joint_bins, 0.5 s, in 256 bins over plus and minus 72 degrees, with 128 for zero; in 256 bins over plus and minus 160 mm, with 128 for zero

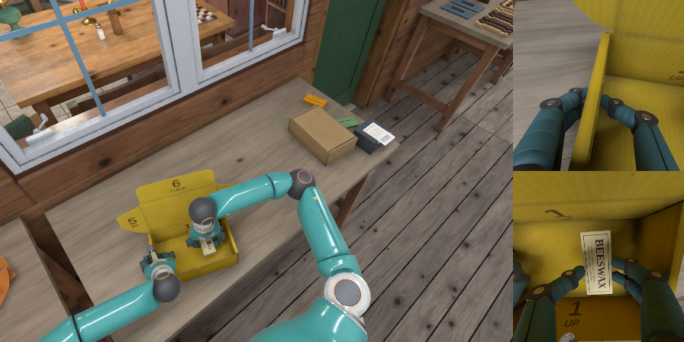R joints 122 54 -68 107 -88 97 7, 505 -68 54, 10 -3 -99, -28 -96 0, 35, tips 0 -27 146, 12 25 147, -12 26 146. L joints 124 63 -89 129 -137 77 4, 568 82 27, 72 -10 -69, -16 -99 -3, 4, tips 0 9 143, 12 -12 146, -12 -13 146. Torso joints 270. Base. Camera 74 113 1006, 47 -40 -79, -61 -79 4

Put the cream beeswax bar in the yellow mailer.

125 127 126 129 124 125 129 40 128 128 128 128 128 128 128 128 128 128 128 128 128 128 128 128 0 128 128 128 128 128 128 128 128 128 128 128 128 128
